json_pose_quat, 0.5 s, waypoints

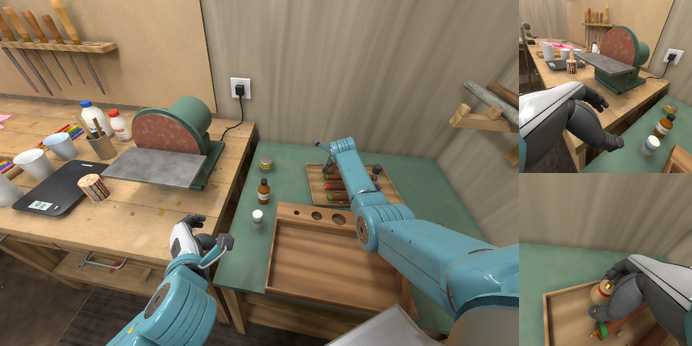R 606 -534 30, 29 9 -95, 30 -95 0, 51, tips 15 14 124, 21 79 125, 4 80 125. L 404 -27 181, 44 -60 -67, -80 -60 0, 63, tips 15 -8 125, 21 -86 126, 4 -86 125. Base. Head -22 44. Camera 133 -31 599, 67 -27 -69, -38 -93 0
{"right": {"position": [0.606, -0.534, 0.030], "rotation": [0.023, -0.976, -0.150, -0.154], "gripper": 0.051, "thumb": [0.015, 0.014, 0.124], "index": [0.021, 0.079, 0.125], "middle": [0.004, 0.080, 0.125]}, "left": {"position": [0.404, -0.027, 0.181], "rotation": [0.183, 0.816, -0.411, 0.364], "gripper": 0.063, "thumb": [0.015, -0.008, 0.125], "index": [0.021, -0.086, 0.126], "middle": [0.004, -0.086, 0.125]}, "base": [0.000, 0.000, 0.000], "head": [-0.386, 0.768]}

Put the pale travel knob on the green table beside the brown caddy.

{"right": {"position": [0.606, -0.533, 0.028], "rotation": [0.022, -0.976, -0.151, -0.155], "gripper": 0.041, "thumb": [0.015, 0.019, 0.124], "index": [0.021, 0.074, 0.125], "middle": [0.004, 0.075, 0.125]}, "left": {"thumb": [0.015, -0.007, 0.125], "index": [0.021, -0.087, 0.126], "middle": [0.004, -0.087, 0.125]}, "base": [0.000, 0.001, 0.000]}
